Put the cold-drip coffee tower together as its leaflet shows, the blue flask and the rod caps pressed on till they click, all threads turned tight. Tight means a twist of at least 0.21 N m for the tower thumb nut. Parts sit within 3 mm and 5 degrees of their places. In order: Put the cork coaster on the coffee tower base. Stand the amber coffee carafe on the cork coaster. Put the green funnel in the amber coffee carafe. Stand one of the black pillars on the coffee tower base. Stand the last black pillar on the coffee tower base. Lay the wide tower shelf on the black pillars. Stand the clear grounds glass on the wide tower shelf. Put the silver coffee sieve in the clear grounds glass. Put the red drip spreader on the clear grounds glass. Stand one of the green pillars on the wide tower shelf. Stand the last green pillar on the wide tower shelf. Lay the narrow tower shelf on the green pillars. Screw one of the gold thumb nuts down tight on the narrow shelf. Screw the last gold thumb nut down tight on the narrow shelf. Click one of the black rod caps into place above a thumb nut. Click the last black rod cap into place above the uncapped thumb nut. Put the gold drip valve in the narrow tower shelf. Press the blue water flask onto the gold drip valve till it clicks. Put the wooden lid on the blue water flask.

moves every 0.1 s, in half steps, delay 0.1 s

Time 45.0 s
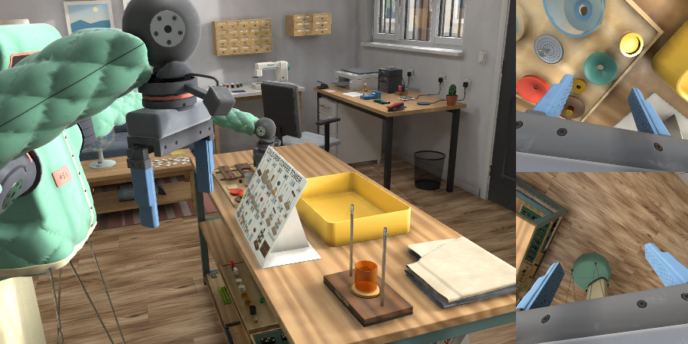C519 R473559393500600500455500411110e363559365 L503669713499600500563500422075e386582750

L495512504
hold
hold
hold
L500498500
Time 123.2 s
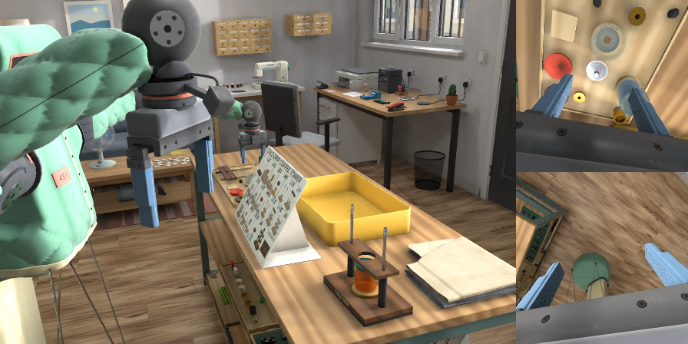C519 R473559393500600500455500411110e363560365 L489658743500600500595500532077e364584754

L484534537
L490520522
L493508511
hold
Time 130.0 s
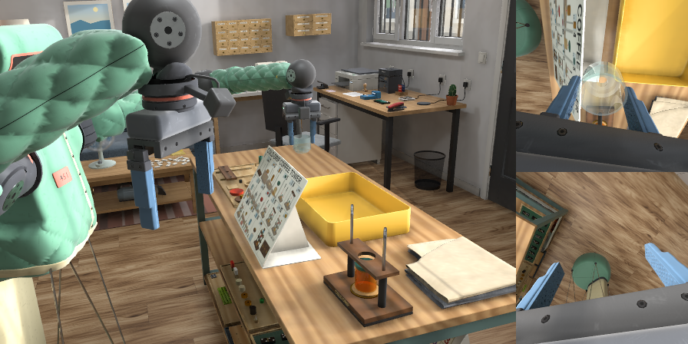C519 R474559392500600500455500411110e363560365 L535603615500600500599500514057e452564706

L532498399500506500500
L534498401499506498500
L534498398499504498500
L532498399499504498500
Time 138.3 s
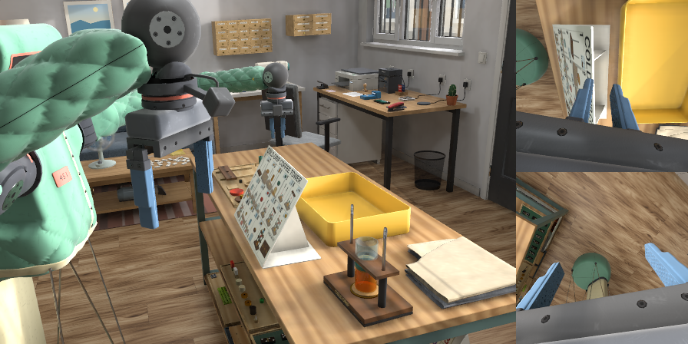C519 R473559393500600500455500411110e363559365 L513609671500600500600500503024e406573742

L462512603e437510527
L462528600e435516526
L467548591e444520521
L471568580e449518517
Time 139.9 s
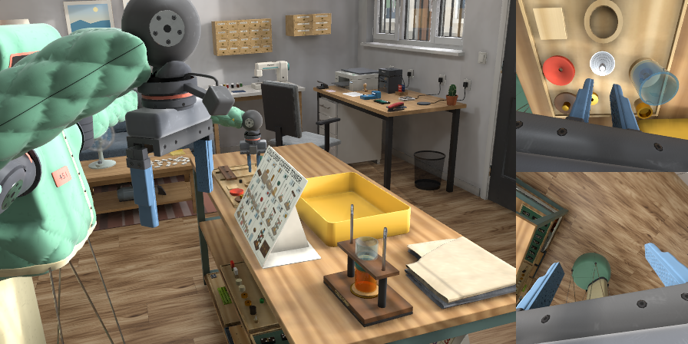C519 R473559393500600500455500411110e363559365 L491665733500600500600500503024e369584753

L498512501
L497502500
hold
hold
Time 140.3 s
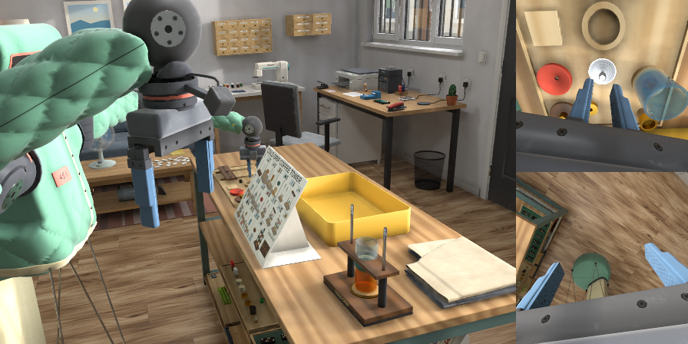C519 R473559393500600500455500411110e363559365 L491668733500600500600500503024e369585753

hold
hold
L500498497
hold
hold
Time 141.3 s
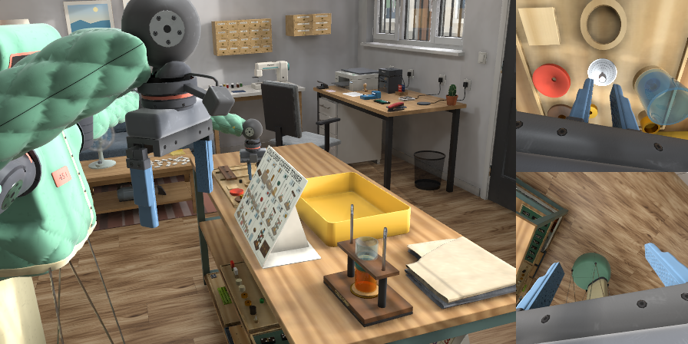C519 R473559393500600500455500411110e363559365 L491674733500600500600500503024e371586753

L499528498
L497516500
L497506500
hold
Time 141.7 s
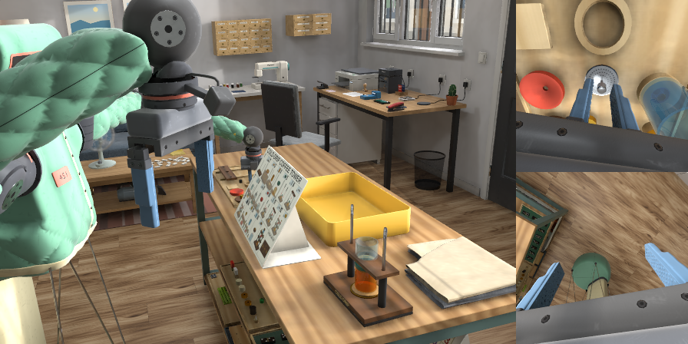C519 R473559393500600500455500411110e363559365 L491680733500600500600500503024e372587753

hold
L499496498500500500476
hold
hold
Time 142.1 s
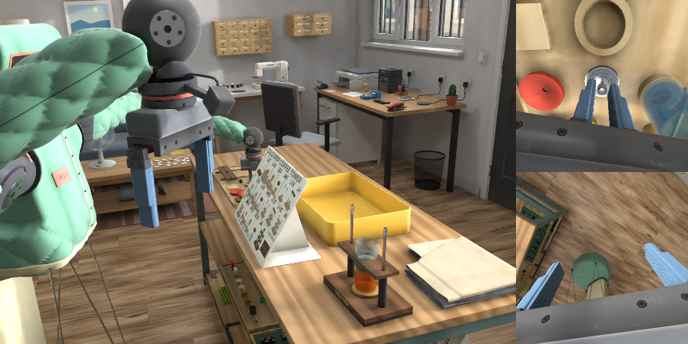C519 R473559393500600500455500411110e363559365 L491680733500600500600500503011e372587753

hold
L498494501
L498482501
L499468498
L499468498
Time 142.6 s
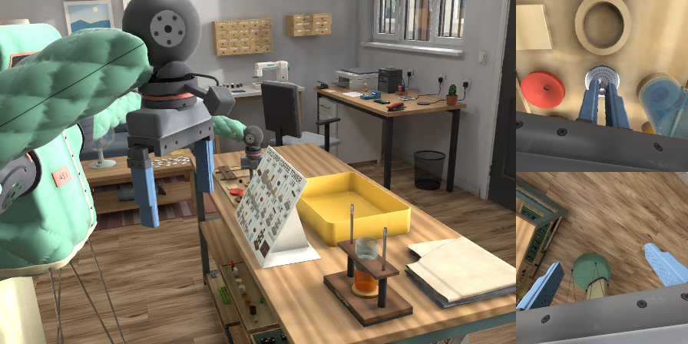C519 R473559393500600500455500411110e363559365 L491677733500600500600500503011e371586753

L497474500
L497486500
hold
L498496501
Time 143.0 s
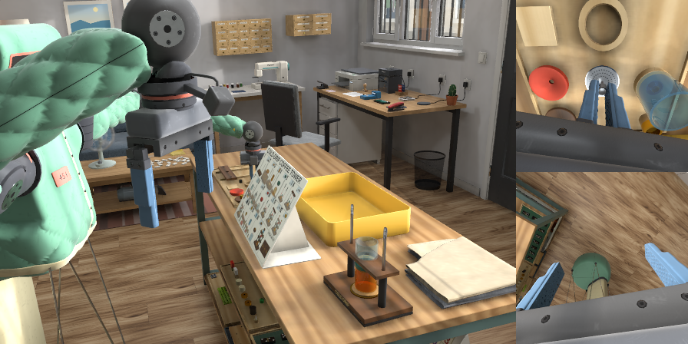C519 R473559393500600500455500411110e363559365 L491674733500600500600500503011e370586753

hold
hold
hold
L501472492
L504444480
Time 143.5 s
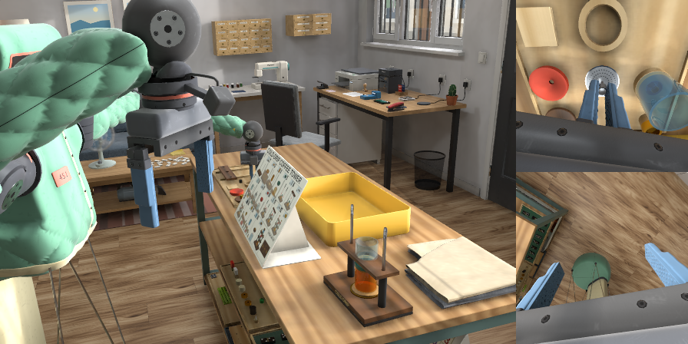C519 R473559393500600500455500411110e363559365 L491672732500600500600500503011e370585753

L510420465
L515410453e524488498
L519404445e533488496
L519402442e537488495
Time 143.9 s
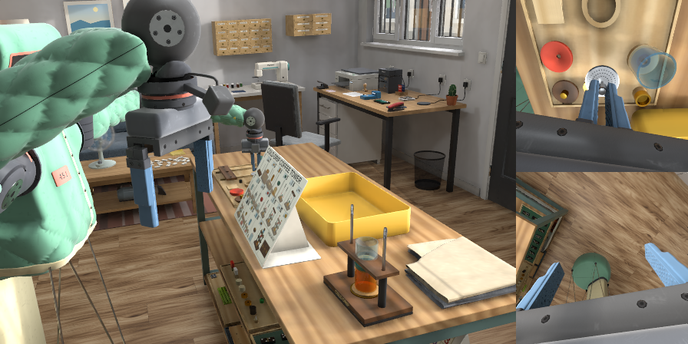C519 R473559393500600500455500411110e363559365 L495653723500600500600500503011e372583753

L517408443e539492493
L519402442e542488491
Re508492504 L517404443e546484490
L519404445
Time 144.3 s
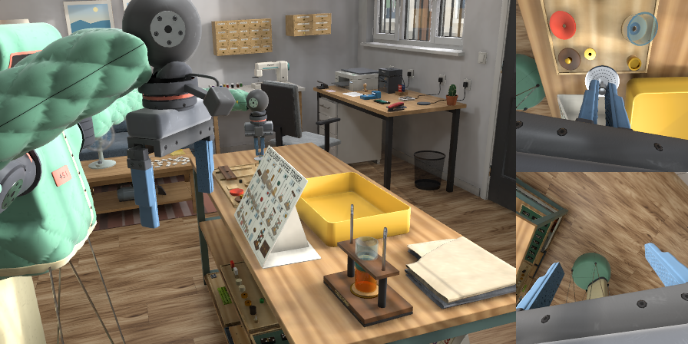C519 R473559393500600500455500411110e363559365 L499633711500600500600500503011e379580751

L520404443
L519406442
L518412440
L521416435
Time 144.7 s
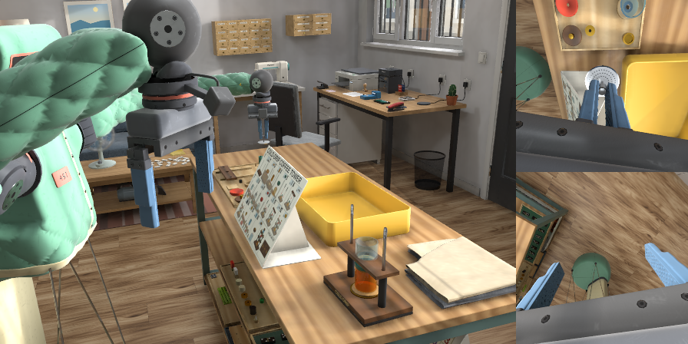C519 R473559393500600500455500411110e363559365 L504614698500600500600500503011e389577749

L526438420
L532468408e581482468
L535486396e587482463
L535494396e583482461
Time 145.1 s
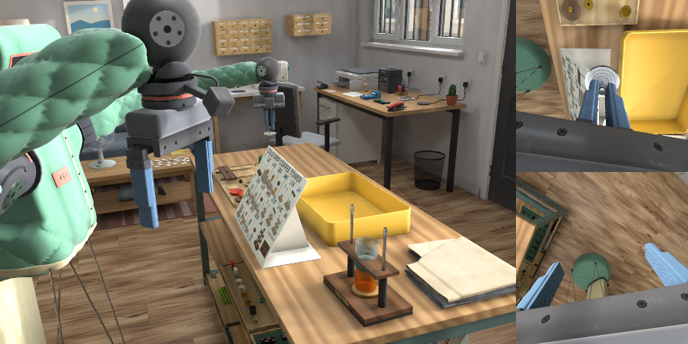C519 R473559393500600500455500411110e363559365 L511605679500600500600500503011e404572743

L534498395
L534498398
L535498396
L535498396
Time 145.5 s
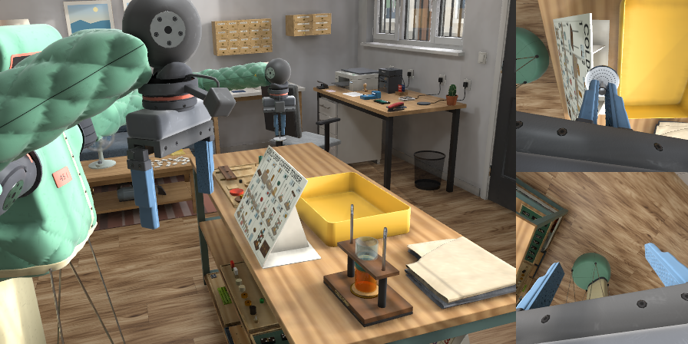C519 R473559392500600500455500411110e362559365 L519605656500600500600500503011e421570734

L534498401e581488441
L534498401497500500500
L532498399
L534496398499500498500
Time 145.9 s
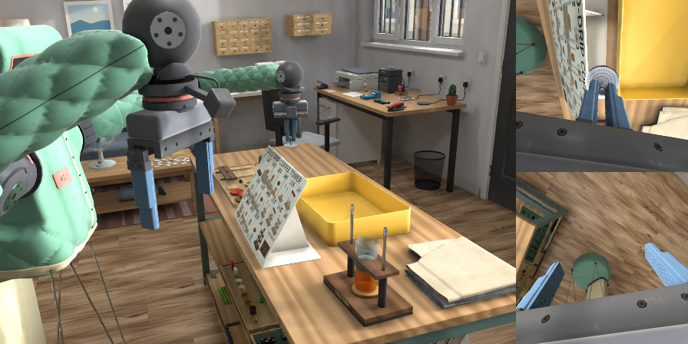C519 R473559392500600500455500411110e363560365 L527605633499600500600501503011e437568721

L535498399
L535498399e578490418
L534498398e574490417
L534496401e569494415
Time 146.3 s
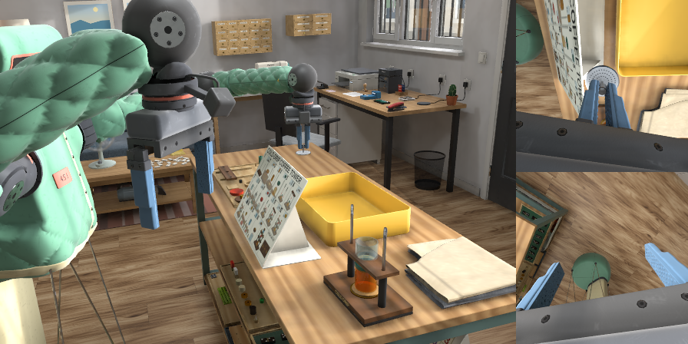C519 R473559392500600500455500411110e362559365 L535605611500600500600500503011e452565706

L534498398e567500412
L534498398e566500405
L534498401e559498406
L534498398499500498500
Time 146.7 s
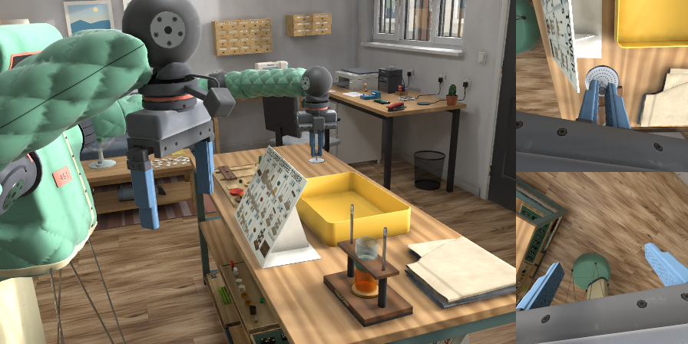C519 R473559392500600500455500411110e362559365 L543606588499600500600501503011e465564688

L534502401
L532508402
L535514399
L535520399
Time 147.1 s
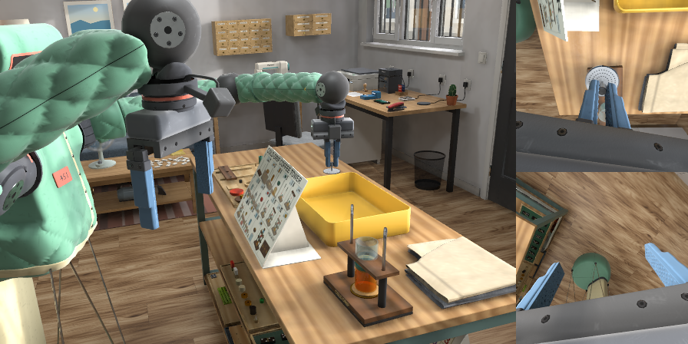C519 R473559392500600500455500411110e362559365 L551608565499600499600501503011e475564667

L533522403
L533522403
L532524402
L530530406
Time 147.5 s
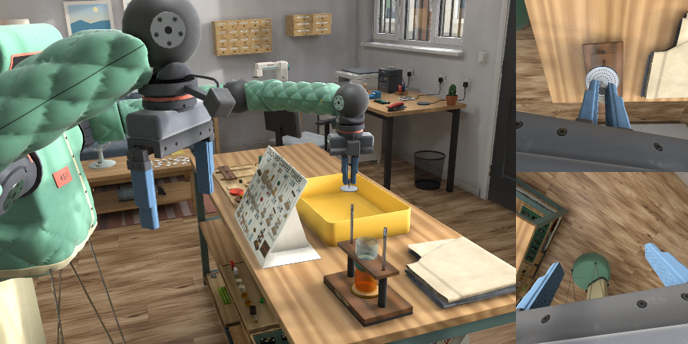C519 R473559392500600500455500411110e362559365 L559613544499600499600501503011e481567645

L526548423
L521568438
L515574461
L508566475
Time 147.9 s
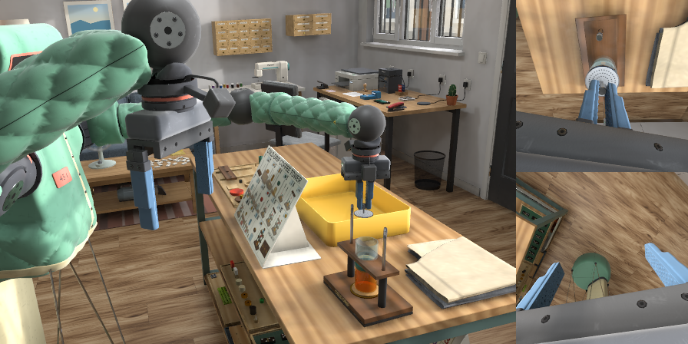C519 R473559392500600500455500411110e362559365 L564627529500600499600500503011e484573629

L504548489
L500528494
L499520498
L499516498
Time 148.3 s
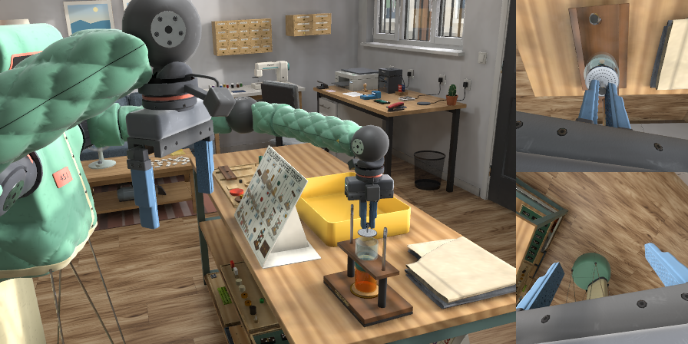C519 R473559392500600500455500411110e362559365 L565635527500600499600500503011e484578627

hold
hold
L498496504
hold
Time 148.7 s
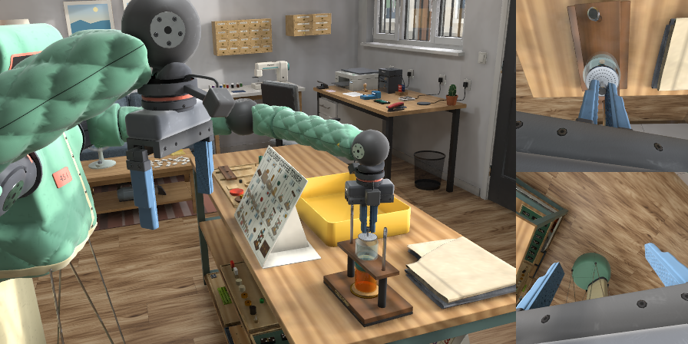C519 R473559392500600500455500411110e362559365 L565637527500600499600500503011e484579626

hold
hold
L495496504
hold
hold
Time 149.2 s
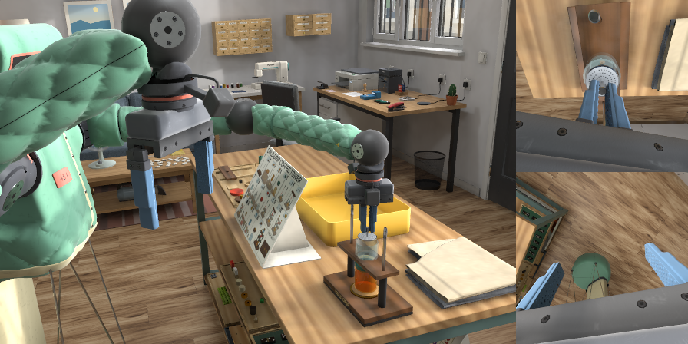C519 R473559392500600500455500411110e362559365 L565637527500600499600500503011e484579627

L497496503
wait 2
L497504503
L497510503
L497512503
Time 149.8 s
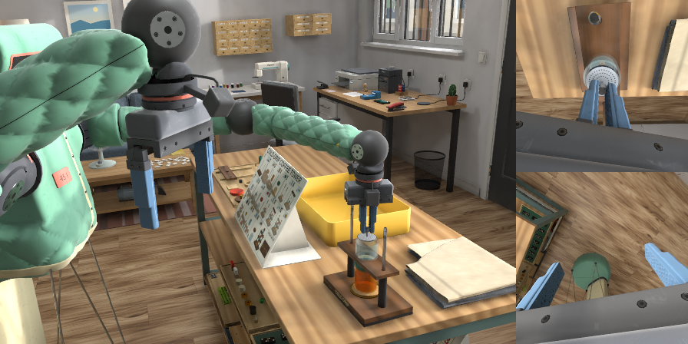C519 R473559392500600500455500411110e362559365 L565638527500600499600500503011e484579627

L497510503
L497510503
L497510503
L497520503
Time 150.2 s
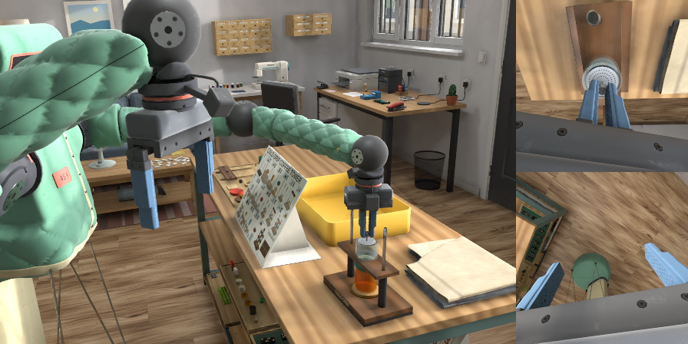C519 R473559392500600500455500411110e362559365 L565641527500600499600500503011e484581627

L497530503
L498530501
L498522501
L497514503
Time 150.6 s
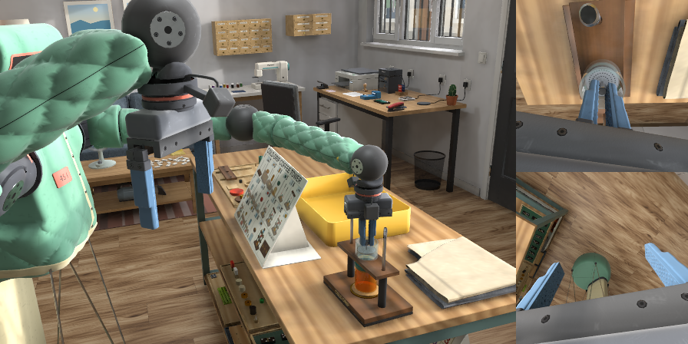C519 R473559392500600500455500411110e362559365 L565647527500600499600500503011e484584627

L497510503
hold
hold
hold
L497500503500500500510
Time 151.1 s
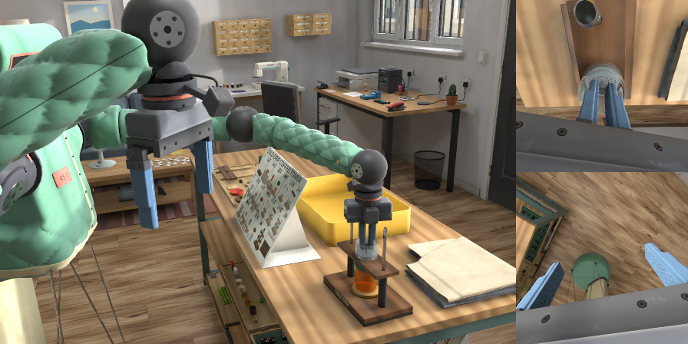C519 R473559392500600500455500411110e362559365 L565649527500600499600500503011e484585627

L497500503500500500508
hold
hold
hold
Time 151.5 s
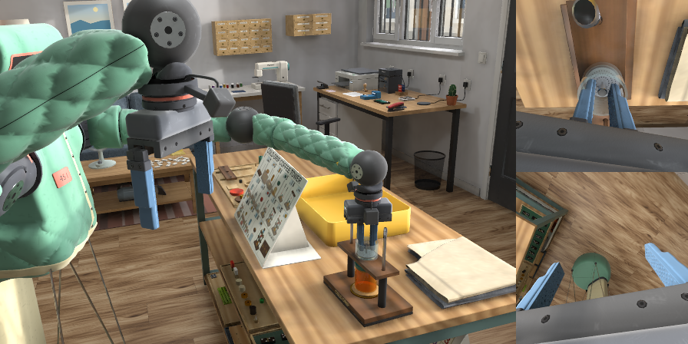C519 R473559392500600500455500411110e362559365 L565649527500600499600500503019e484585627

hold
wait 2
L497470503
L495440507
Re510494502 L491412518e500458500
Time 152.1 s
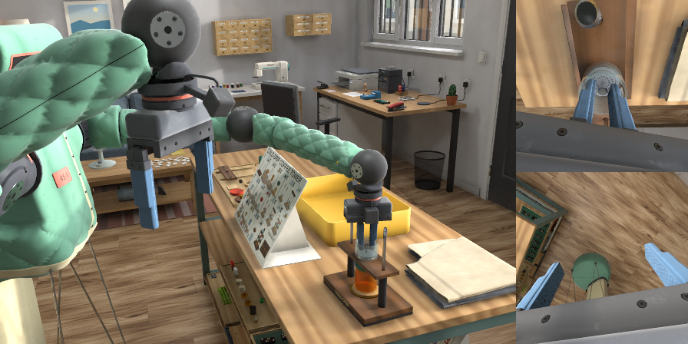C519 R473559392500600500455500411110e362559365 L565645527500600499600500503019e484582628

L483400530
L477398543
L473408557498500501540
L467426573498500501540
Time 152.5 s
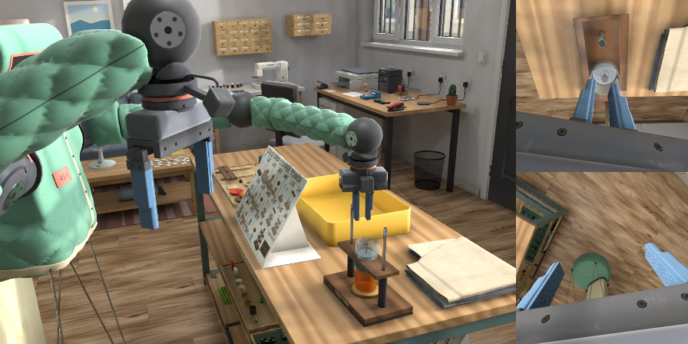C519 R473559392500600500455500411110e362559365 L561625534501600499600500503019e483571639

L460444586500500500540
L455460593501500502540
L452468598501500502531
L451472600
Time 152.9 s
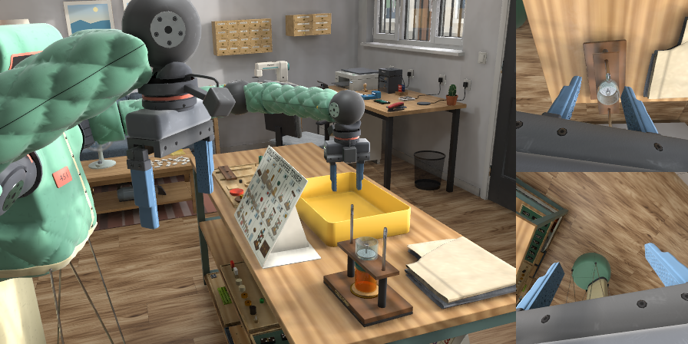C519 R473559393500600500455500411110e362559365 L553614553500600499600500503072e478567660

L452472601
L452478601
L452486601e461500583
L450492605e456502584
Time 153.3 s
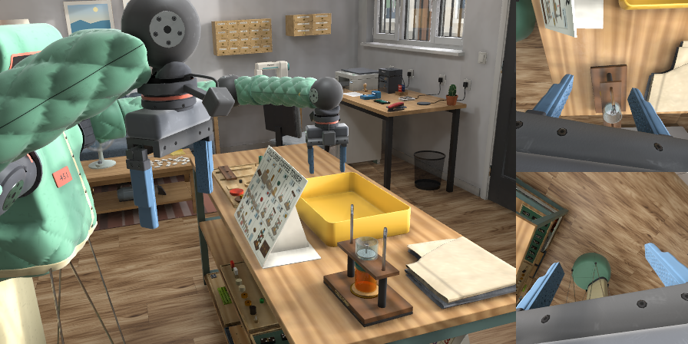C519 R473559392500600500455500411110e362559365 L542609574501600499600499503075e468565682

L450496602e454508581
L452500601e451510578
L452500604
L450498605
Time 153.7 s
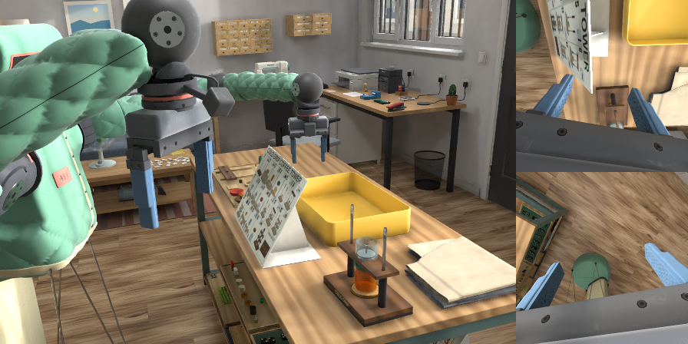C519 R473559392500600500455500411110e362559365 L532609596501600499600499503075e456566701

L449496604
L450498602
L452498601
L452498604e432506563
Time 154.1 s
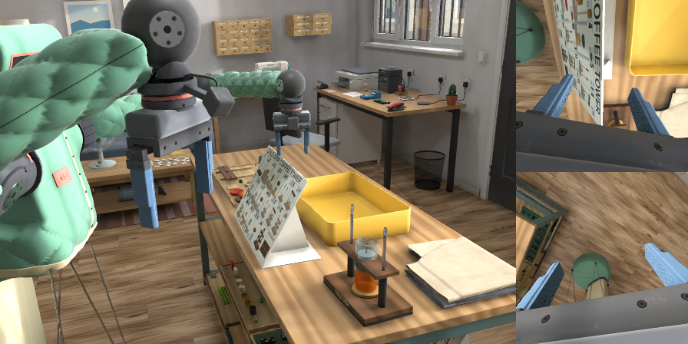C519 R473559392500600500455500411110e362559365 L522609618501600499600499503075e440569719

L450498602
L449498604
L450498602
L452498604
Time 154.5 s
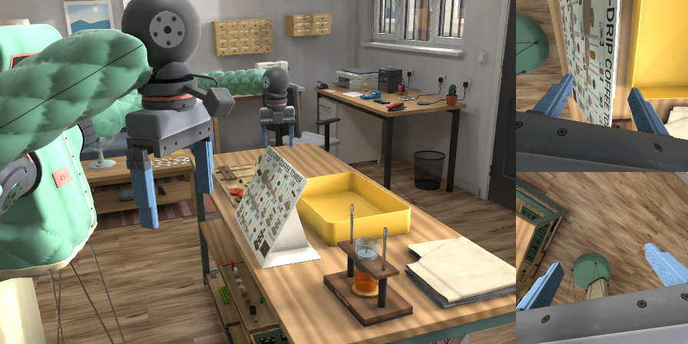C519 R473559392500600500455500411110e362559365 L511609640500600499600500503075e422571733

L452498601e427510544
L452498601e424508541
L450498602e420510539
L450500602e418514536
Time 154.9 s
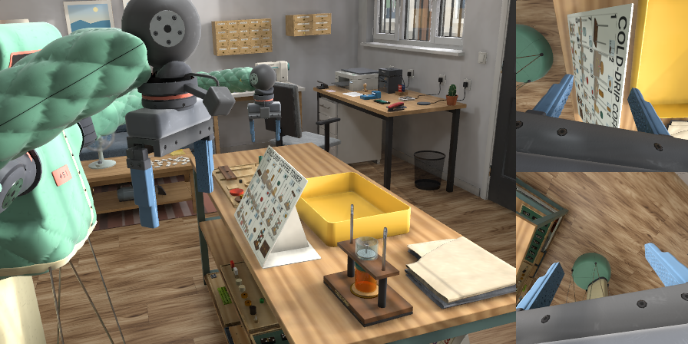C519 R473559393500600500455500411110e362559365 L501609662500600499600500503075e402573744

L450498602e421514530
L452508601e423516526
L453522600e423516523
L457550586e429518518
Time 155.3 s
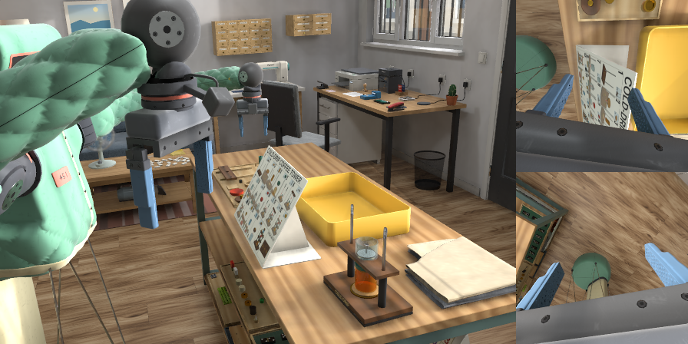C519 R473559393500600500455500411110e363559365 L491610683500600499600500503075e382577751

L466574571
L471584561
L473588557
L471590556
